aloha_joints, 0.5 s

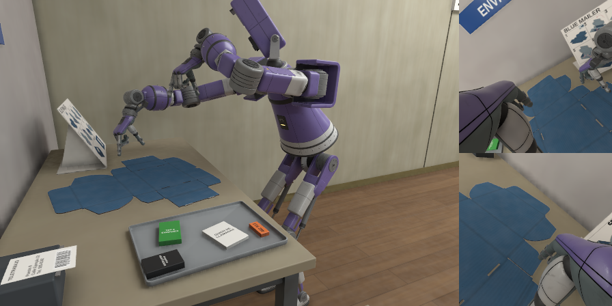R joints 97 43 -56 61 77 -71 1, 643 -297 881, -23 12 -97, 95 23 -20, 72, tips 15 -12 123, 15 105 124, 6 43 74, -10 40 66. L joints 124 3 -64 100 59 -115 81, 476 -91 1117, 0 0 -100, -100 0 0, 72, tips 15 12 123, 15 -105 124, 6 -44 74, -10 -40 66. Torso joints 387. Base. Camera 987 995 1230, -53 -80 -29, -83 55 -1
[2.168, 0.060, -1.120, 1.737, 1.023, -2.006, 1.421, 0.75, 0.015, 0.012, 0.123, 0.015, -0.105, 0.124, 0.006, -0.044, 0.074, -0.010, -0.040, 0.066, 1.684, 0.756, -0.985, 1.060, 1.335, -1.239, 0.010, 0.75, 0.015, -0.012, 0.123, 0.015, 0.105, 0.124, 0.006, 0.043, 0.074, -0.010, 0.040, 0.066, 0.387, 0.000, 0.000, 0.000]

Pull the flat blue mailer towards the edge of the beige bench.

[2.169, 0.060, -1.119, 1.737, 1.024, -2.007, 1.421, 0.75, 0.015, 0.012, 0.123, 0.015, -0.106, 0.124, 0.006, -0.043, 0.075, -0.010, -0.040, 0.066, 1.815, 0.719, -1.184, 0.957, 1.314, -1.179, -0.026, 0.74, 0.015, -0.012, 0.123, 0.016, 0.106, 0.124, 0.006, 0.044, 0.074, -0.010, 0.040, 0.066, 0.386, 0.000, 0.000, 0.000]
